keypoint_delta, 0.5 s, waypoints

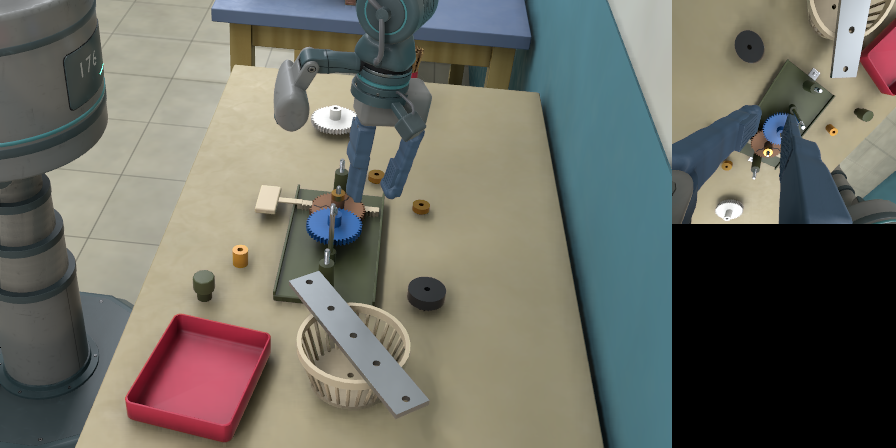R 64 637 923, -10 99 -3, -97 -10 -21, 30. Camera 771, 3 60 80, 100 -5 0

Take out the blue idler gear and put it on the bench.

R470561545483501498478492489
